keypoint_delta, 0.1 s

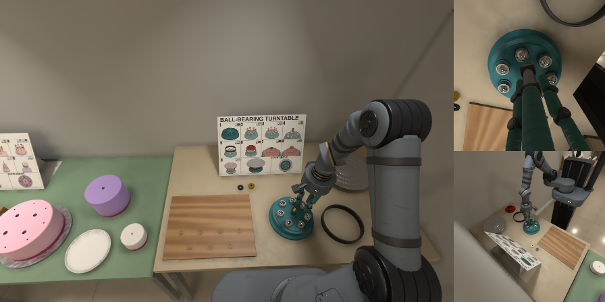R 312 763 425, 0 100 1, 91 0 -42, 30. Base. Camera 878, 0 73 68, 100 0 0

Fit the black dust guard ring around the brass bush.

R552510516498500494502500502 B500500500
